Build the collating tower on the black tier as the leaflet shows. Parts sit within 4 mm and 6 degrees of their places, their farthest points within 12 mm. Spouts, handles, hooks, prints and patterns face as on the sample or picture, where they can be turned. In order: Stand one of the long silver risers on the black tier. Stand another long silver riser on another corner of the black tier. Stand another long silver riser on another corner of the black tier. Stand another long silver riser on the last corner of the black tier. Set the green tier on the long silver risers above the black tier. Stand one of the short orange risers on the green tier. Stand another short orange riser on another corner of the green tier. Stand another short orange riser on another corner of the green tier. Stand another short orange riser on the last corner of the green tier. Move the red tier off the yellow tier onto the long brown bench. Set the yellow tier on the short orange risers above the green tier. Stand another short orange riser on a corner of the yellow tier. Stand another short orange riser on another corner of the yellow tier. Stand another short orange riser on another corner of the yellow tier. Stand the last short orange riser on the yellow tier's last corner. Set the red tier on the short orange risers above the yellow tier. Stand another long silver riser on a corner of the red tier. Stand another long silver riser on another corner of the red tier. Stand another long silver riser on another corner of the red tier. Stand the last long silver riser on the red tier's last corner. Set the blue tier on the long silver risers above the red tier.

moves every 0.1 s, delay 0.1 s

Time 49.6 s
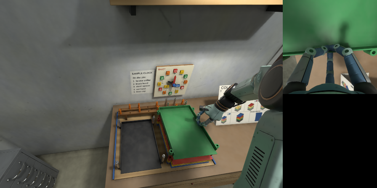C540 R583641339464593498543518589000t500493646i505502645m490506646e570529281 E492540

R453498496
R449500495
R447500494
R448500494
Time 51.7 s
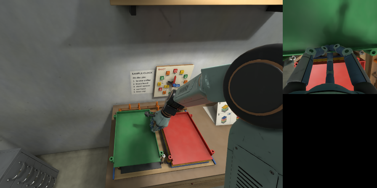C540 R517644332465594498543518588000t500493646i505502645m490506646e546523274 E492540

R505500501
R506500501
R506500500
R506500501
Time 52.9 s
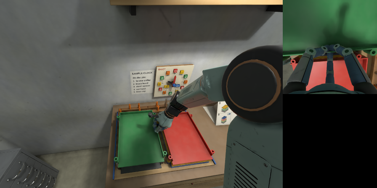C540 R522648333465594498543518588000t500493646i505502645m490506646e547524277 E492540

R499504500500500500500
R499505500500500500500
R500503500500500500500
hold
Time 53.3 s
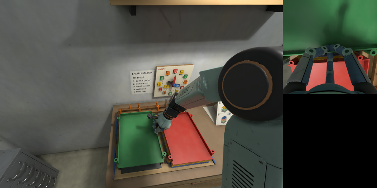C540 R521650333467594498544517588000t500493646i505501645m491506646e547525278 E492540

R500502500m536478465
hold
hold
R500502499500500500500t500515491i480490486m521487486
Rt500501500i499500500m501500500
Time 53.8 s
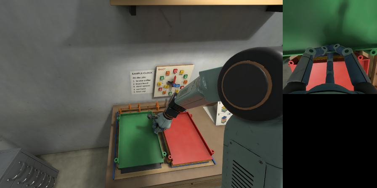C540 R521650333468595499544516588000t500493646i506501645m491506646e547525278 E492540

R500501500t500498500i502501500m498501500
R500501500t500496500i503502500m497502500
Rt500490500i509506500m491505500
R500498499t500485500i514510500m487507500
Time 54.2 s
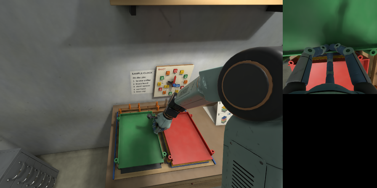C540 R521650333467595499544516588009t500488646i510503646m487508646e547525278 E492540

R500490499t500484500i515511500m490505500
R499480501t500492500i508506500m497502500
R496470507500500499500t500499500i502502500
R492465515500501497500i499500501m502499500
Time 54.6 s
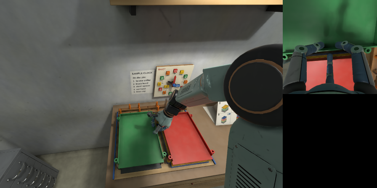C540 R521642334468595499544516588035t500474646i522512646m478513646e547522273 E492540

R486476528499501495500m501499500
R480491540499502493500
R476502545500502492500
R476504546501502492500
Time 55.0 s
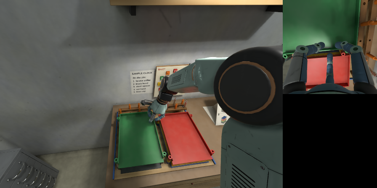C540 R513636349477597498547512587032t500476646i521512647m479512646e542527280 E492540

R477504544501503493500
R476504545501503493500
R476505546500502492500
R476505546500502492500
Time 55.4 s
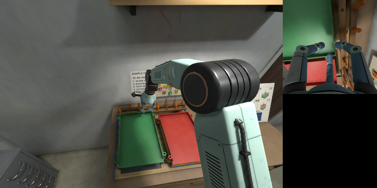C540 R504638369489599499552507585032t500476646i521512647m479512646e534539295 E492540

R477504544501503493500
R480504539502502494500
R485508528501501495500
R491510516501501497500
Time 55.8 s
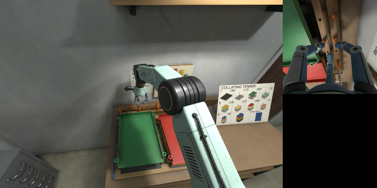C540 R496640385499600499555501584032t500476646i521512647m479512646e526558307 E492540

R496507507
hold
hold
hold
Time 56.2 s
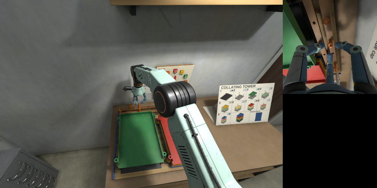C540 R495642387500600500555500584032t500476646i521512647m479512646e524560308 E492540

hold
R501508501t500504501i495497500m504498500
R501517502
R500521501t500504500i495497500m504498500
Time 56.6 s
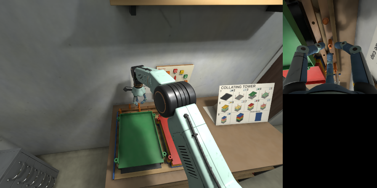C540 R495645388500600500555500584026t500479647i518510647m482511647e524562309 E492540

R500519500t500506500i495497500m504497500
R500511500i495497500m504497500
Rt500505500i495497500m504497500
Rt500505500i495497500m504498500
